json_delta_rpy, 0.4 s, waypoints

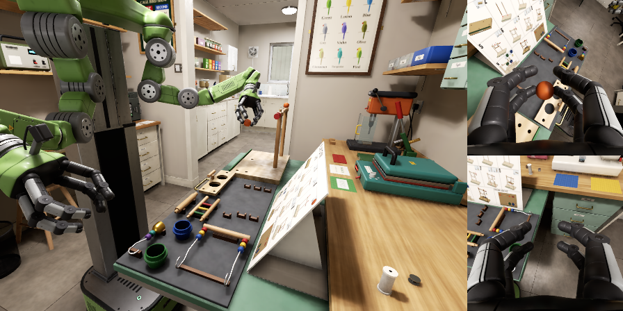R 471 -398 245, 77 28 -58, 34 -94 0, 39, tips 18 -28 147, 18 27 146, -18 28 146, -18 -27 146. L 495 242 316, 29 -69 -66, -78 -57 26, 22, tips 19 19 147, 18 -19 147, -18 -20 147, -18 20 147. Base. Camera 833 -573 462, -42 85 -33, 89 45 3

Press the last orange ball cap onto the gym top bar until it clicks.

{"right": {"position": {"x": 0.0, "y": -0.1, "z": 0.1}, "rotation": {"roll": -0.1, "pitch": 0.0, "yaw": 0.0}, "thumb": {"thumb_x": 0.0, "thumb_y": -0.2, "thumb_z": 0.0}, "index": {"index_x": 0.0, "index_y": 0.2, "index_z": 0.1}, "middle": {"middle_x": 0.0, "middle_y": 0.2, "middle_z": 0.1}, "ring": {"ring_x": 0.0, "ring_y": -0.2, "ring_z": 0.1}}, "left": {"position": {"x": 35.4, "y": 138.7, "z": 61.3}, "rotation": {"roll": 5.4, "pitch": -8.0, "yaw": 23.7}, "grip": 0.18, "thumb": {"thumb_x": 0.0, "thumb_y": 0.1, "thumb_z": 0.0}, "index": {"index_x": 0.0, "index_y": -0.3, "index_z": 0.1}, "middle": {"middle_x": 0.0, "middle_y": 7.5, "middle_z": -2.0}, "ring": {"ring_x": 0.0, "ring_y": -7.0, "ring_z": -2.0}}, "base": {"forward": 0.0, "left": -0.1, "turn_left": 0.0}}
